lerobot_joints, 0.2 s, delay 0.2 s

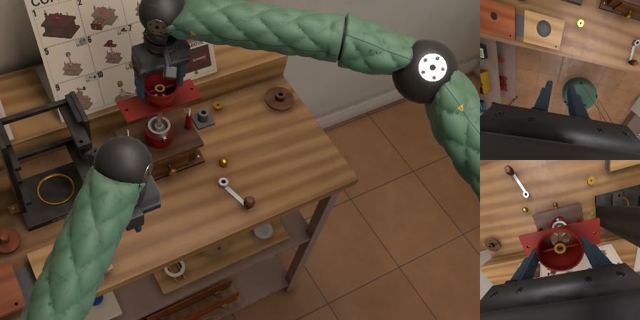R joints 116 -14 -111 52 -54 86 52, 828 347 1050, 0 0 -100, -13 99 0, 80. L joints 133 87 -107 126 107 -110 48, 508 508 1062, 0 1 -100, 12 -99 0, 30. Torso joints 513. Camera -17 624 2065, 49 -30 -82, -36 -93 12
{"right_j1.pos": 116.0, "right_j2.pos": -14.0, "right_j3.pos": -110.7, "right_j4.pos": 51.7, "right_j5.pos": -53.9, "right_j6.pos": 85.7, "right_j7.pos": 52.3, "right_grip.pos": 73, "left_j1.pos": 132.8, "left_j2.pos": 86.9, "left_j3.pos": -106.6, "left_j4.pos": 125.7, "left_j5.pos": 106.7, "left_j6.pos": -109.7, "left_j7.pos": 48.3, "left_grip.pos": 27, "t1.pos": 513.2}

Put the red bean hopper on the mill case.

{"right_j1.pos": 115.5, "right_j2.pos": -13.7, "right_j3.pos": -112.2, "right_j4.pos": 53.3, "right_j5.pos": -53.4, "right_j6.pos": 83.7, "right_j7.pos": 52.6, "right_grip.pos": 63, "left_j1.pos": 132.8, "left_j2.pos": 87.0, "left_j3.pos": -106.6, "left_j4.pos": 125.6, "left_j5.pos": 106.7, "left_j6.pos": -109.7, "left_j7.pos": 48.3, "left_grip.pos": 27, "t1.pos": 513.1}
